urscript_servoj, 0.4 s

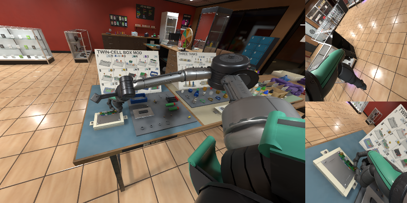R joints 121 58 -120 118 56 -58 75, 535 -196 35, 6 0 -100, 100 -4 6, 0, tips 11 39 106, 25 53 108, 7 45 72, -9 41 65, -21 40 59. L joints 109 68 -61 106 69 -112 58, 477 359 298, 0 0 -100, -85 -53 0, 96, tips 15 12 123, 21 -106 124, 4 -106 125, -13 -107 122, -28 -104 102. Torso joints 233. Base. Head -40 30. Camera 130 -59 400, 59 -56 -59, -64 -76 9
servoj([2.1079, 1.0099, -2.0985, 2.0604, 0.9729, -1.0193, 1.3150]) # right
rq_move(255) # right
set_thumb([0.011, 0.039, 0.106]) # right
set_index([0.025, 0.053, 0.108]) # right
set_middle([0.007, 0.045, 0.072]) # right
set_ring([-0.009, 0.041, 0.065]) # right
set_little([-0.021, 0.040, 0.059]) # right
servoj([1.9056, 1.1822, -1.0590, 1.8523, 1.1993, -1.9465, 1.0090]) # left
rq_move(0) # left
set_thumb([0.015, 0.012, 0.123]) # left
set_index([0.021, -0.106, 0.124]) # left
set_middle([0.004, -0.106, 0.125]) # left
set_ring([-0.013, -0.107, 0.122]) # left
set_little([-0.028, -0.104, 0.102]) # left
set_torso([0.233])
set_base([0.000, 0.000, 0.0000])
set_head([-0.7039, 0.5223])

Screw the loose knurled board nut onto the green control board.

servoj([2.1078, 1.0093, -2.0987, 2.0638, 0.9718, -1.0203, 1.3176]) # right
set_thumb([0.018, 0.041, 0.104]) # right
set_index([0.021, 0.050, 0.106]) # right
set_middle([0.007, 0.045, 0.071]) # right
set_little([-0.020, 0.040, 0.058]) # right
servoj([1.9054, 1.1839, -1.0585, 1.8530, 1.2000, -1.9460, 1.0085]) # left
